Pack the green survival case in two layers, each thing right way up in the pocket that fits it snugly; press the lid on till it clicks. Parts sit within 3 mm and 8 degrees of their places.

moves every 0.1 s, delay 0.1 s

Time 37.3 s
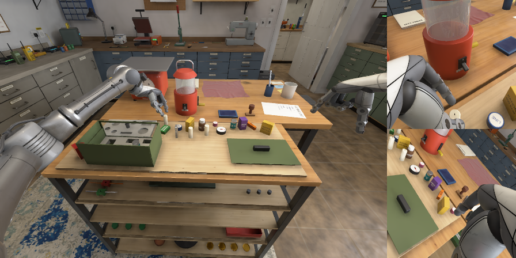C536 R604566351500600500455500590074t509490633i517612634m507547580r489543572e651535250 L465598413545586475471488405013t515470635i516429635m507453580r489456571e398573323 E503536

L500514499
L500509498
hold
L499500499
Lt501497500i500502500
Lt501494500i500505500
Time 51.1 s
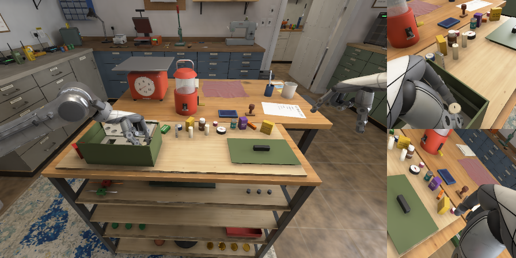C536 R604566351500600500455500590074t509490633i517612634m507547580r489543572e651535250 L456595355537587467447490416004t516463634i517434635m507451568r489453560e362574290 E503536

L499503499
L500504499
L500504499
L500504499
L499505499
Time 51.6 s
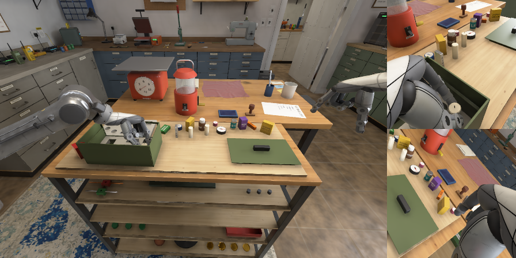C536 R604566351500600500455500590074t509490633i517612634m507547580r489543572e652535251 L456596356538586467447491416004t516463634i517434635m507451568r489453560e362574290 E503536

hold
hold
hold
L500504498
hold
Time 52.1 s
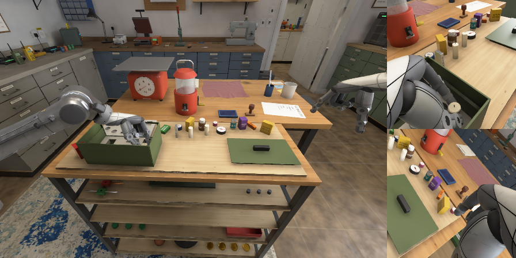C536 R604566351500600500456500590074t509490633i517612634m507547580r489543572e651535251 L456597356538586467447491416004t516463634i517433635m507451568r489453560e362574290 E503536

hold
hold
hold
Lt502485495
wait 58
Lt502486496i502518494
hold
hold
hold
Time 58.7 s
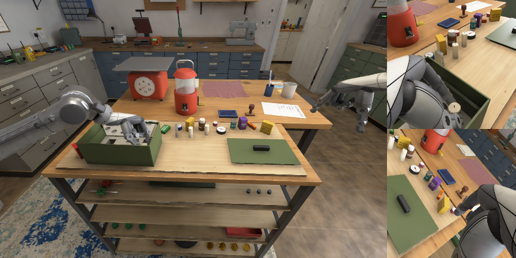C536 R604566351500600500455500590074t509490633i517612634m507547580r489543572e651535251 L456597356538586467447491416004t516463634i517434635m507452568r489453560e362574290 E503536

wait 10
L499498498
L499494498
L500494498t502484495i503517494
L500497499
hold
